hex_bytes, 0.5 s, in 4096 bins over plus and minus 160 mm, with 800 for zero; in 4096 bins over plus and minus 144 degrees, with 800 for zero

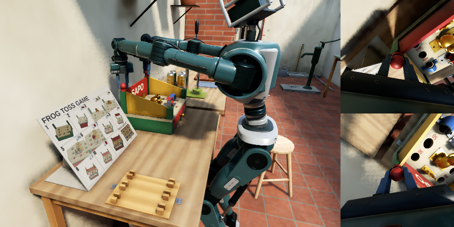R -152 320 1399, -2 100 0, 59 1 -81, 32. L -244 322 1078, 0 100 0, 93 0 38, 31. Base. Camera 563, 0 40 91, 100 -1 0

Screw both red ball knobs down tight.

800800800800800800FFF7FD80480180280187EFFF800800800
